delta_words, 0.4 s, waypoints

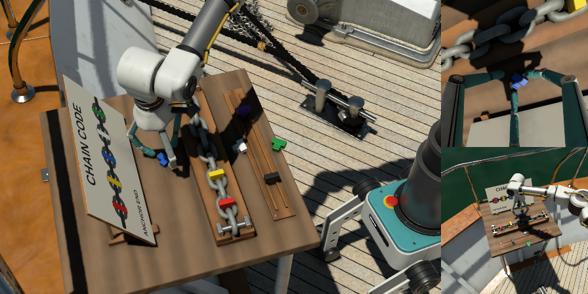R -137 1089 827, 6 99 10, -57 12 -81, 46, tips 0 -30 200, 26 14 199, -26 14 199. Base. Camera 1928, -1 79 61, 100 1 0

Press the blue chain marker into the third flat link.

R right 3 up 4 near 5 cw 25 tipleft 3 close 1t500500500i500500500m500500500 B500500500
